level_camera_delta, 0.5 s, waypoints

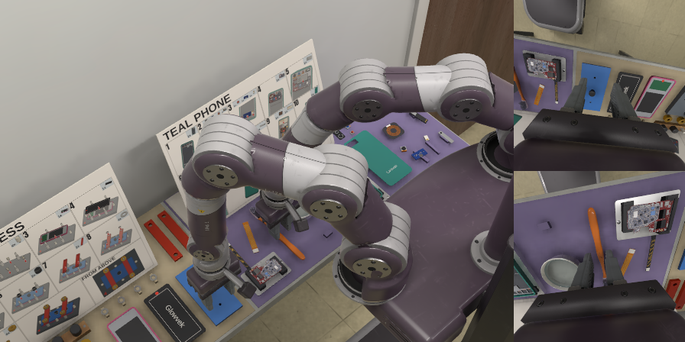R -4 1361 830, 0 100 0, -75 0 -66, 24. L -133 1310 645, 0 100 0, -78 0 -63, 45. Base. Camera 1401, -3 81 59, 100 4 0

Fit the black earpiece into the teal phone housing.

R602482624500543500506 L500500500 B500500500
